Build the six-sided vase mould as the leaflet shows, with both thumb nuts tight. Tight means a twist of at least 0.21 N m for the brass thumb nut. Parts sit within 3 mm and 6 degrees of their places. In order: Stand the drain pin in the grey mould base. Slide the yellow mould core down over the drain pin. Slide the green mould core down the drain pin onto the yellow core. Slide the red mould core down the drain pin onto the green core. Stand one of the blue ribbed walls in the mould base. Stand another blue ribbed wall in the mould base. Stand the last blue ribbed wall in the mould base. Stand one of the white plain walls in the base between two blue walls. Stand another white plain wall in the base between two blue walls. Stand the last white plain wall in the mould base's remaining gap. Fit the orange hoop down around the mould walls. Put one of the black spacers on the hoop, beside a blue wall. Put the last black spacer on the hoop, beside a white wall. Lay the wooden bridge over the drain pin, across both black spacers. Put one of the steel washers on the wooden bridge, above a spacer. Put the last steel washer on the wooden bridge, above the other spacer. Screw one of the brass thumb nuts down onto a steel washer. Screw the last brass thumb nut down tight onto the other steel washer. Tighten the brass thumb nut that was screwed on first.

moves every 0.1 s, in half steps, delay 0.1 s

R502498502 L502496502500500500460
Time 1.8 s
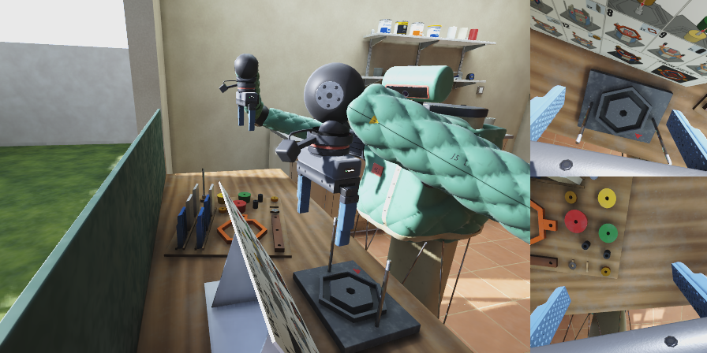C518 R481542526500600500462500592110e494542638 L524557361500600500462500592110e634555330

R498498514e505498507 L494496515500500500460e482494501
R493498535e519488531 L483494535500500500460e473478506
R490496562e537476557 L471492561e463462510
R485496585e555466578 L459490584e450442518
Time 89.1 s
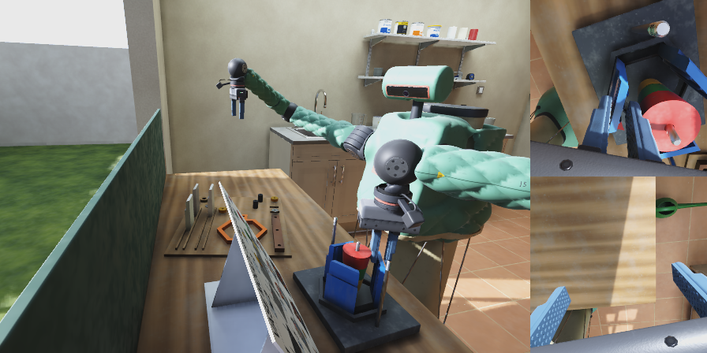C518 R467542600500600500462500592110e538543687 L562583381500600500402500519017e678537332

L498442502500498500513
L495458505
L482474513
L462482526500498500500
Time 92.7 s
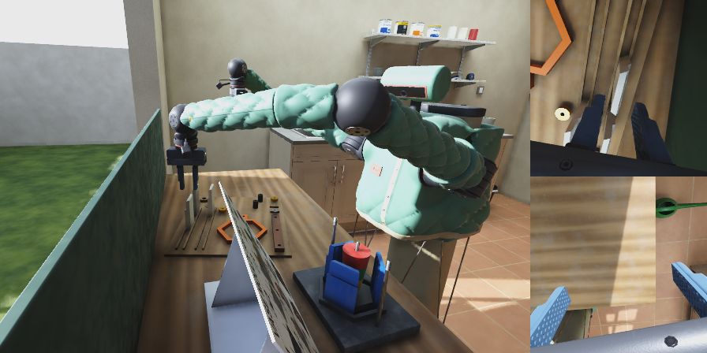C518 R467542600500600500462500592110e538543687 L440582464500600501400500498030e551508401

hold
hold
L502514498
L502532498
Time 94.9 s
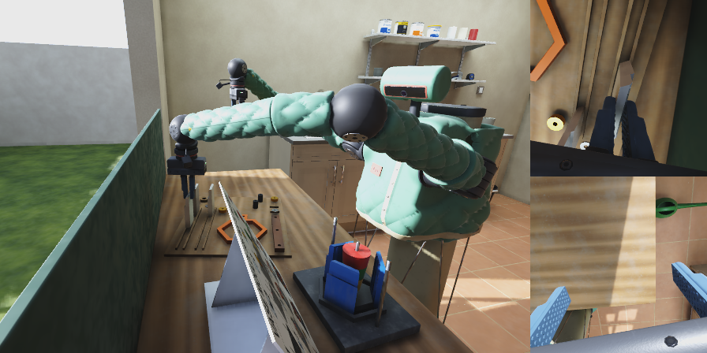C518 R467542600500600500462500592110e538543687 L440587464500600500400500497009e550510401

L502480500
hold
hold
hold
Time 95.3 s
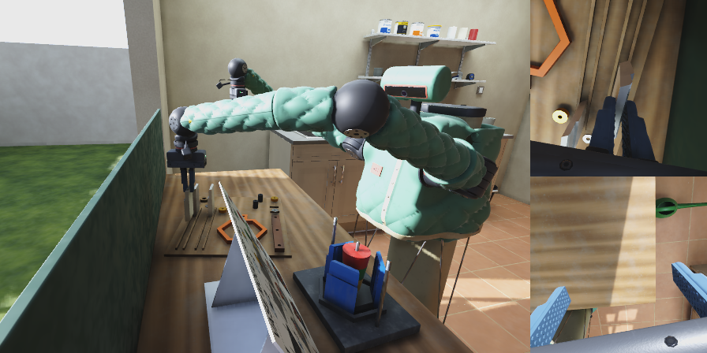C518 R467542600500600500462500592110e538543687 L440584464500600500400500497009e550510402

L522488484e503498495
L544478469500502502500e522486474
L563468451502504502500e539484453
L576464441502506500500e548486444
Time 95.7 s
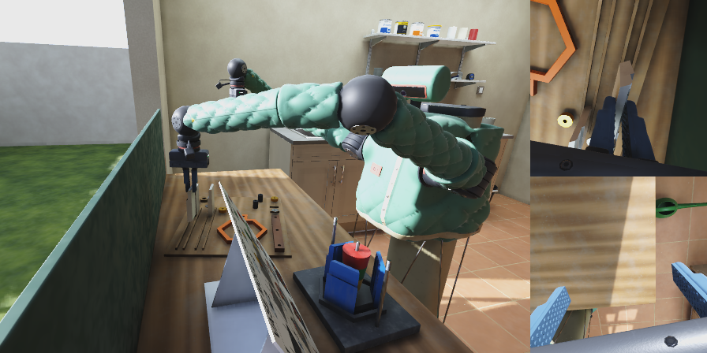C518 R467542600500600500462500592110e538543687 L446582459499600500400499498009e558505394

L581460436500506498500e555486439
L583460436500506498500e557486440
L583462436500506498500e564486441
L583460434e566488445
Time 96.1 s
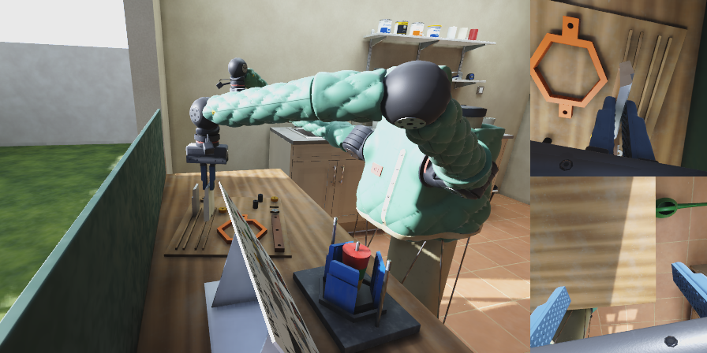C518 R467542600500600500462500592110e539543687 L463574445500600500400500502009e574499378

L585458434500504500500e570492444
L587460434500506500500e572496446
L586460432500506498500e571498448
L584460432500506498500e571500452
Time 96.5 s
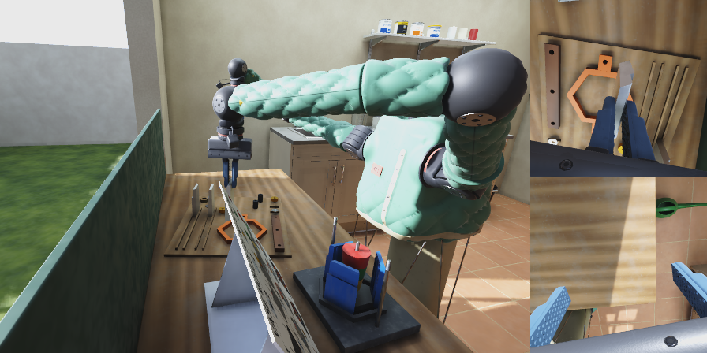C518 R467542600500600500462500592110e539543687 L484565429499600500400499507009e593497364

L583462434500506498500e574504454
L585468434500506498500e576510456
L588474431500506500500e580514455
L588482431500506500500e580520457
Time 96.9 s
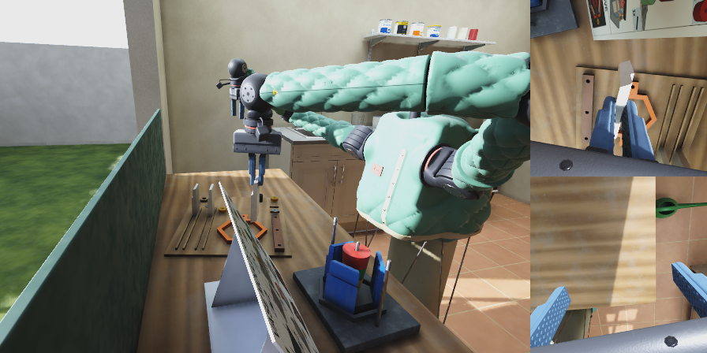C518 R467542600500600500462500592110e539543687 L502558414499600500401499511009e614498353

L588486429500506498500e581524459
L590490429500504498500e581530461
L592492429500504498500e587536460
L588494429500506500500e585540464
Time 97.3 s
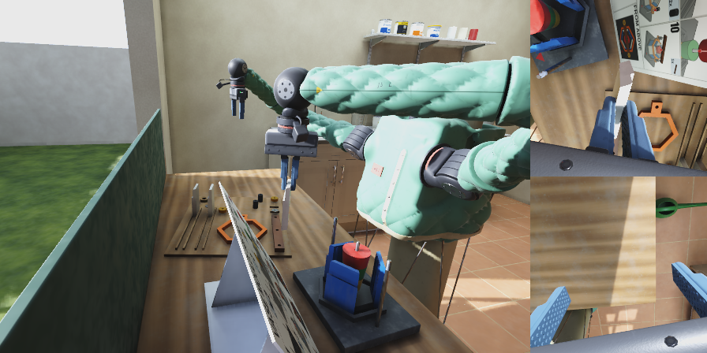C518 R467542600500600500462500592110e539543687 L521557399500600500401500515009e635504343

L583492434500506500500e578538471
L572496444500504498500e565536477
L552508459e542530485
L531520477500502498500e519522491
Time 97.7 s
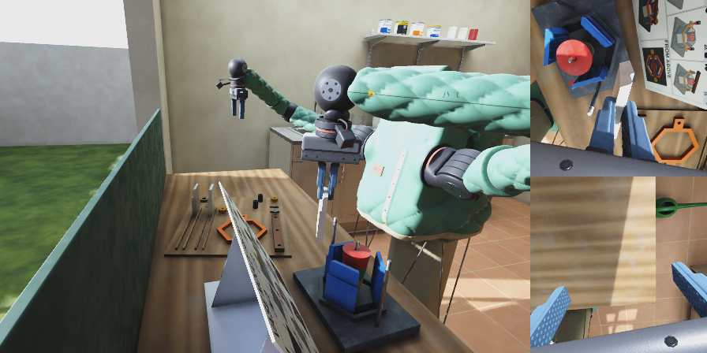C518 R467542600500600500462500592110e539543687 L535556388500600500402500518009e651512338

L513514490
hold
hold
hold
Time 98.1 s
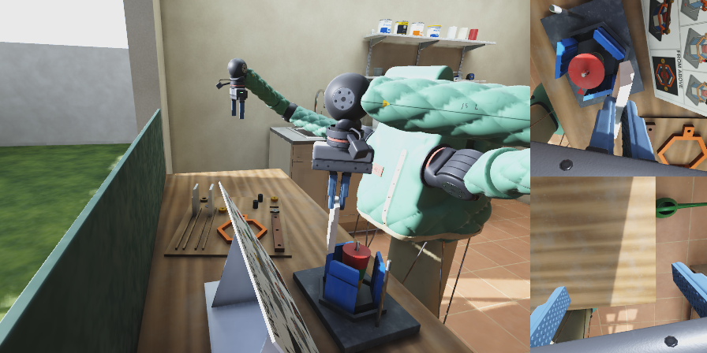C518 R466542600500600500462500592110e538543687 L537559386501600500402501519009e653514337

hold
hold
L502510500
L502524500
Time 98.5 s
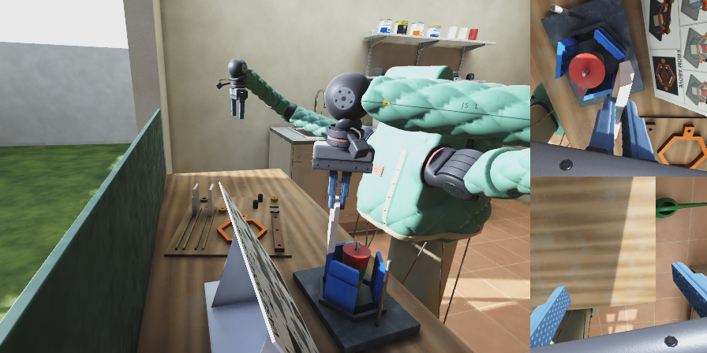C518 R467542600500600500462500592110e538543687 L537559386500600500402500519009e653514337

L502528498
L502528498500500502500
L504536499
L504546499e489512496
